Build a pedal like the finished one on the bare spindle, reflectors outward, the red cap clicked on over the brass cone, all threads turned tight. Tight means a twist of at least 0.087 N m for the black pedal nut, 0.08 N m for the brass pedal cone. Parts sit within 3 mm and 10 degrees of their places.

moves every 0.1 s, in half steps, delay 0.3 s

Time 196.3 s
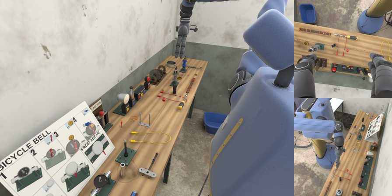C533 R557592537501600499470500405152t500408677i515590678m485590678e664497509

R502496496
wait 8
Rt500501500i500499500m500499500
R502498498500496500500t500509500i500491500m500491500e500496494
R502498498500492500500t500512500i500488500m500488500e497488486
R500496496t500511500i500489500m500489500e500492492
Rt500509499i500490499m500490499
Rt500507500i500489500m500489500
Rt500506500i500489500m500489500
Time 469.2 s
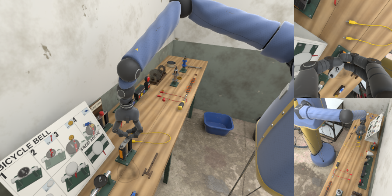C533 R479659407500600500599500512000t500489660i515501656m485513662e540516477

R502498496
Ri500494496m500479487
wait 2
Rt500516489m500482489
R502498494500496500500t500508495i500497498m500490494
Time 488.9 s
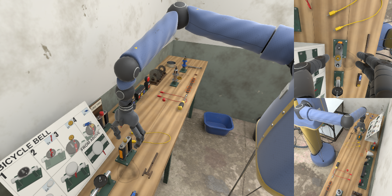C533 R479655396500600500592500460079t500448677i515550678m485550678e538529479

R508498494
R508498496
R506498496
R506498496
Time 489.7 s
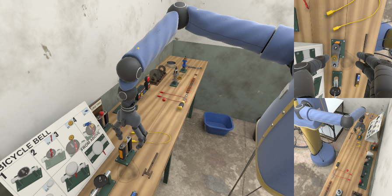C533 R482655395500600500592500460079t500448677i515550678m485550678e538530479

R526498506
R528498504
R526498498
R522498493
R519498489t500504500
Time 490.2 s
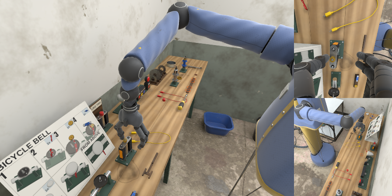C533 R485655396500600500592500460080t500448677i515550678m485550678e539530481

R519498485e498496494
R517500481t500507500e496498492
R510500475t500508500
R504500472
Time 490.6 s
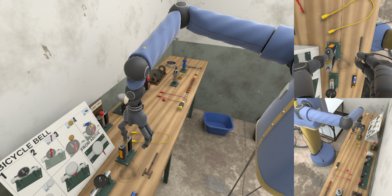C533 R489655396500600500592500460084t500444677i515550678m485550678e541530483

R496500470t500503500
R490500471
R489498481t500498501
R487498489t500496501
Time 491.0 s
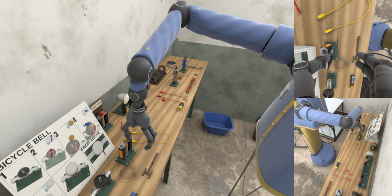C533 R492655393500600500591500458076t500452676i515550678m485550678e540529481

R484498493t500494501
R482498497t500492500
R480498503t500490500
R481498509t500488500
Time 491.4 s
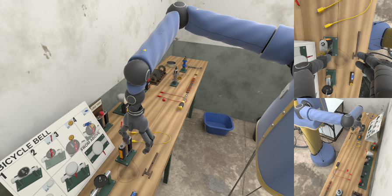C533 R489655389500600500592500460073t500455677i515550678m485550678e537529478

R485498517t500485500
R490498525t500485500
R498500526t500489500
R505500520t500496500
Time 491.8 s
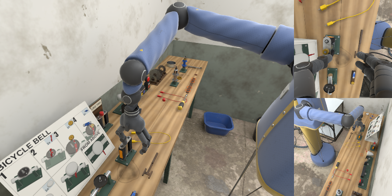C533 R486655388501600499592499461072t500455676i515550678m485550678e536530476

R509498513t500503500
R511496509t500507500
R514498507t500507500
R516498503t500506500
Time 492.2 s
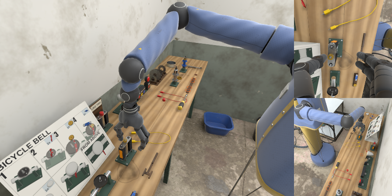C533 R485655394500600500592500461087t500440676i515550678m485550678e538530480

R520498499t500507500
R522498493
R519500485t500508500
R515500479t500508500
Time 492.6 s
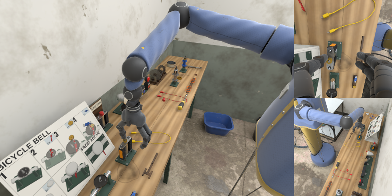C533 R487655396500600500592500460084t500443676i515550678m485550678e540529482

R510500475t500508500
R504500472
R498500472
R493500476t500498501e489500481
